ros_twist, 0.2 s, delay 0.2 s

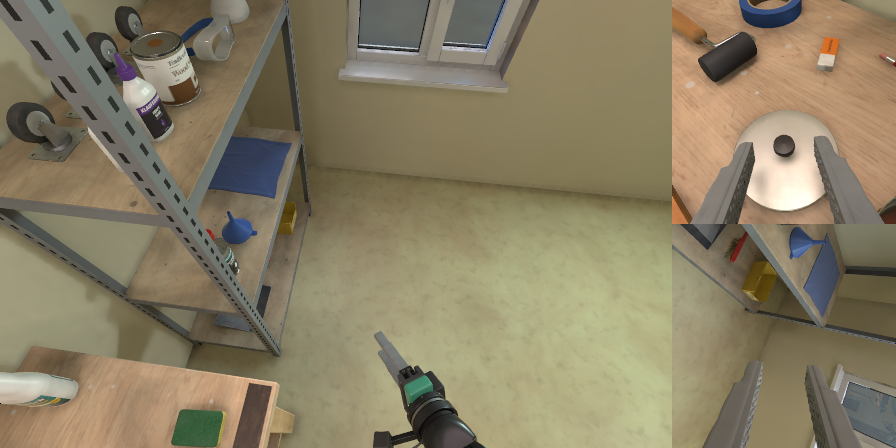R 381 -137 1070, 82 14 -56, 55 9 83, 34. L -42 605 943, -36 67 -64, 88 47 0, 47. Base. Camera 268 -17 1709, 53 -13 -84, -24 -97 0

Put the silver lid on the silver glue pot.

right_twist: {linear: {x: 0.000, y: 0.000, z: 0.000}, angular: {x: 0.00, y: 0.00, z: 0.00}}
right_gripper: {position: 0.034}
left_twist: {linear: {x: -0.013, y: 0.023, z: -0.046}, angular: {x: 0.00, y: 0.00, z: 0.00}}
left_gripper: {position: 0.047}
cmd_vel: {linear: {x: 0.000, y: 0.000}, angular: {z: 0.00}}
